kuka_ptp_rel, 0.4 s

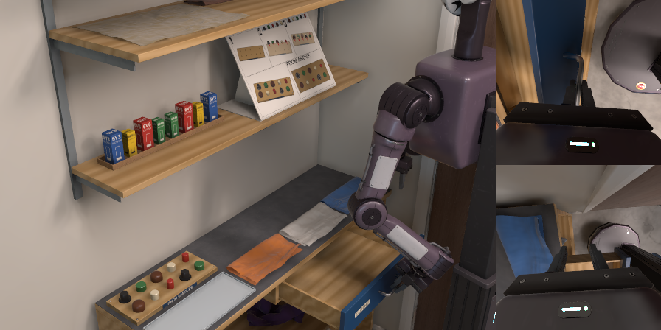R joints -10 11 -17 104 12 -92 84, 391 -205 906, 3 -12 -99, -98 -21 0, 43. L joints 7 17 -125 71 66 -61 -11, 119 90 738, 52 10 -85, -83 -18 -53, 10. Torso joints 915. Base. Camera -798 1399 1966, 71 -54 -45, -62 -79 -1

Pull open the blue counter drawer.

R: PTP_REL {A1 0.07, A2 -0.05, A3 0.04, A4 -0.09, A5 -0.02, A6 -0.01, A7 -0.04}
L: PTP_REL {A1 -0.04, A2 -0.03, A3 0.13, A4 -0.11, A5 -0.20, A6 0.05, A7 0.09}
L: GRIP(27.7)
